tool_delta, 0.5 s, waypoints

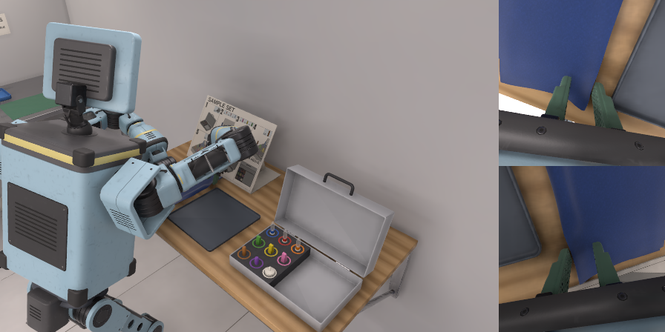R -156 997 1383, -18 97 16, -71 -24 66, 30. L -330 997 1203, -18 97 18, 70 26 -67, 30. Base. Camera 1022, 0 56 83, 100 0 0

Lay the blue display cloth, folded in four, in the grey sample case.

R500500496500500500500 L507491442498500491500 B500500500
